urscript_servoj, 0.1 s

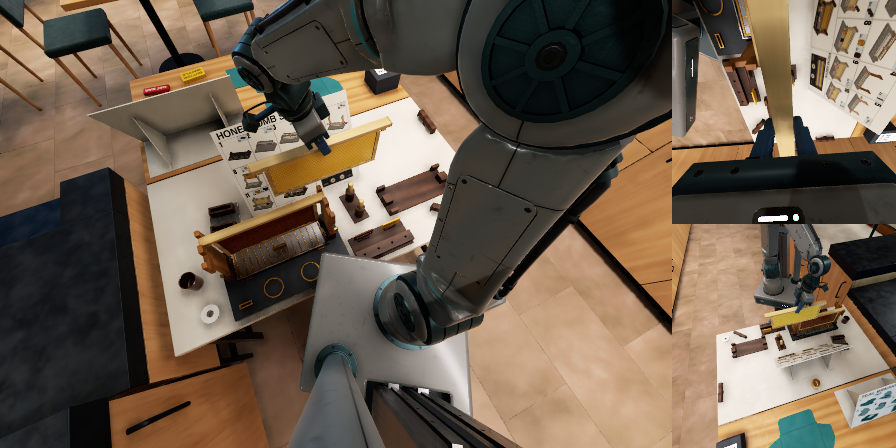R joints -27 9 25 115 -25 66 -59, 364 243 1162, 18 -29 -94, 85 53 0, 24. Torso joints 611. Base. Head 8 66. Camera -17 159 1599, 40 6 -91, 14 -99 0
servoj([-0.4628, 0.1539, 0.4373, 2.0098, -0.4341, 1.1505, -1.0213])
rq_move(200)
set_torso([0.611])
set_base([0.000, 0.000, 0.0000])
set_head([0.1394, 1.1505])

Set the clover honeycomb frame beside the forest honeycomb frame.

servoj([-0.5423, 0.1337, 0.4942, 1.9846, -0.3971, 1.2298, -0.9250])
rq_move(221)
set_base([0.000, 0.000, 0.0002])
set_head([0.1367, 1.1480])
